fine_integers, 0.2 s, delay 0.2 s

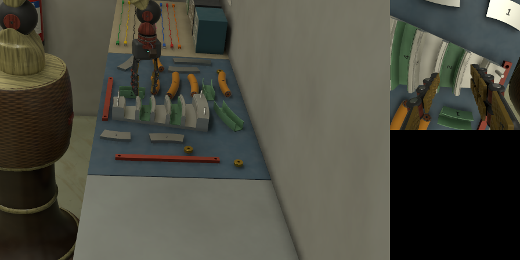R 469 9 126, -1 0 -100, -92 -40 1, 53. Base. Camera 641 -1599 935, 1 86 -51, 99 4 10
46852,913,12567,26236,-17171,-34,5340,0,0,0

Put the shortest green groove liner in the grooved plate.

45432,7978,12595,29951,-9401,-172,5342,8,-8,2
